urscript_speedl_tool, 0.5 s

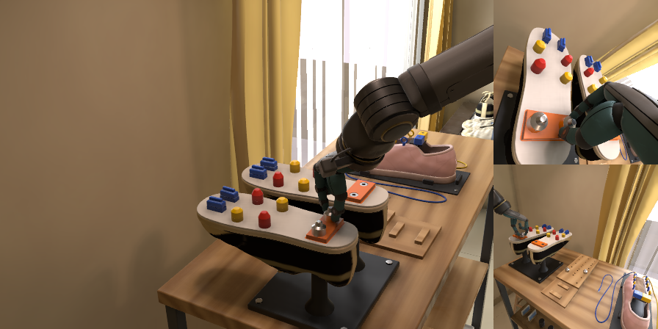R 102 431 752, 0 100 -1, -39 1 92, 8, tips 15 26 104, 13 53 105, 6 38 53. Base. Camera 612, -2 42 91, 100 6 0

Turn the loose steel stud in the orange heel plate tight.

speedl(in_tool([0.001, -0.001, 0.001, -0.01, 0.01, 1.57]), a=5)
rq_move(255)
set_thumb([0.000, -0.031, 0.011])
set_index([-0.006, 0.031, 0.013])
set_middle([0.000, 0.000, 0.000])
set_base([0.000, 0.000, 0.000])
